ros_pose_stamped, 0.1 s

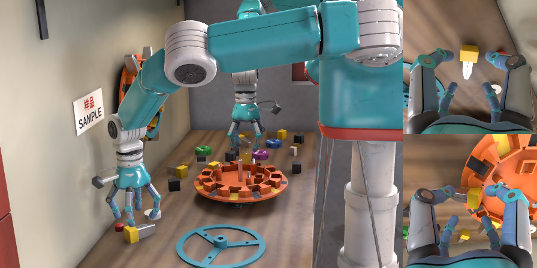R 337 -196 114, -1 6 -100, 70 72 4, 63, tips 0 -38 123, 39 0 123, 0 38 123, -38 0 123. L 541 187 63, 0 0 -100, 98 18 0, 67, tips 0 40 124, 41 0 123, 0 -40 123, -41 0 123. Base. Camera 98 1233 592, 24 -93 -29, -97 -24 -5
right_pose: {position: {x: 0.3374, y: -0.1963, z: 0.1141}, orientation: {x: -0.375, y: -0.927, z: -0.026, w: 0.014}}
right_gripper: {position: 0.0630}
right_thumb: {thumb_x: 0.0000, thumb_y: -0.0383, thumb_z: 0.1232}
right_index: {index_x: 0.0386, index_y: 0.0000, index_z: 0.1230}
right_middle: {middle_x: 0.0000, middle_y: 0.0381, middle_z: 0.1230}
right_ring: {ring_x: -0.0376, ring_y: 0.0000, ring_z: 0.1232}
left_pose: {position: {x: 0.5412, y: 0.1875, z: 0.0632}, orientation: {x: 0.641, y: 0.768, z: -0.002, w: 0.000}}
left_gripper: {position: 0.0671}
left_thumb: {thumb_x: 0.0000, thumb_y: 0.0402, thumb_z: 0.1236}
left_index: {index_x: 0.0408, index_y: 0.0000, index_z: 0.1234}
left_middle: {middle_x: 0.0000, middle_y: -0.0404, middle_z: 0.1229}
left_ring: {ring_x: -0.0408, ring_y: 0.0000, ring_z: 0.1234}
base: {forward: 0.0000, left: 0.0000, turn_left: 0.000}

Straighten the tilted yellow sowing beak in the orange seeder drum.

right_pose: {position: {x: 0.3367, y: -0.2021, z: 0.1066}, orientation: {x: -0.376, y: -0.920, z: -0.101, w: 0.039}}
right_gripper: {position: 0.0632}
right_thumb: {thumb_x: 0.0000, thumb_y: -0.0381, thumb_z: 0.1232}
right_index: {index_x: 0.0382, index_y: 0.0000, index_z: 0.1229}
right_middle: {middle_x: 0.0000, middle_y: 0.0378, middle_z: 0.1229}
right_ring: {ring_x: -0.0380, ring_y: 0.0000, ring_z: 0.1231}
left_pose: {position: {x: 0.5409, y: 0.1867, z: 0.0636}, orientation: {x: 0.641, y: 0.768, z: -0.002, w: 0.000}}
left_thumb: {thumb_x: 0.0000, thumb_y: 0.0404, thumb_z: 0.1236}
left_index: {index_x: 0.0411, index_y: 0.0000, index_z: 0.1234}
left_middle: {middle_x: 0.0000, middle_y: -0.0407, middle_z: 0.1230}
left_ring: {ring_x: -0.0411, ring_y: 0.0000, ring_z: 0.1234}
base: {forward: 0.0001, left: 0.0000, turn_left: 0.000}
